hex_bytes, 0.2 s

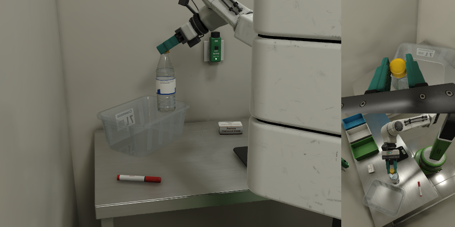R -28 224 1342, -82 54 20, 24 0 97, 30. Camera 1499, -1 32 95, 100 2 0

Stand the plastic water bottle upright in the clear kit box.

8C299298E786807845FFF
